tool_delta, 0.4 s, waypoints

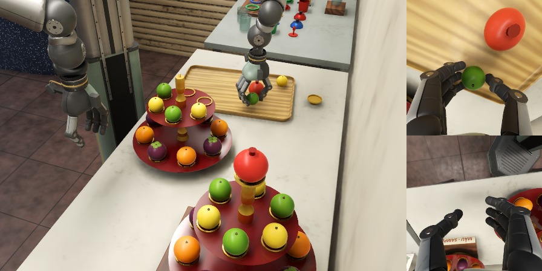R -297 600 745, 0 100 1, 37 0 93, 44, tips 0 -31 145, 23 29 146, 0 30 146, -23 29 146. L 176 737 1121, -1 100 -1, 98 1 18, 42, tips 0 29 145, 23 -25 146, 0 -30 147, -23 -24 146. Base. Camera 1585, 0 63 78, 100 0 0

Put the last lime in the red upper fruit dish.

R500500500500500500501t500500500i500500500m500500500r500500500 L467459424500500524485t500495499i500500500m500507499r500501500 B500500500
